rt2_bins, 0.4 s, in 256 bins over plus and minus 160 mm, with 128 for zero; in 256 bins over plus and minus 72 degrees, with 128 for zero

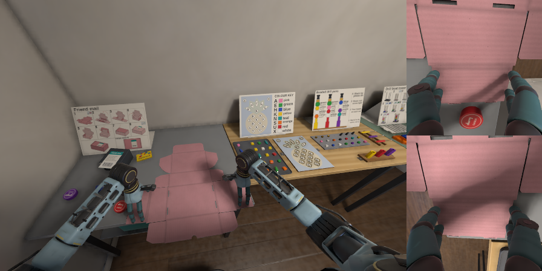R 439 -236 800, -7 0 -100, 100 -1 -7, 112, tips 19 -66 131, 19 68 131, -19 68 131, -19 -66 131. L 440 231 800, -7 0 -100, -100 0 7, 112, tips 19 66 131, 19 -67 130, -19 -67 131, -19 66 131. Base. Camera 136 -12 1445, 75 -11 -65, -15 -99 0

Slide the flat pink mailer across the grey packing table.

0 125 128 132 128 128 128 0 128 128 128 128 127 128 128 127 129 128 128 128 125 128 132 128 128 128 0 128 128 128 128 129 128 128 128 128 128 128 128 128 128 128
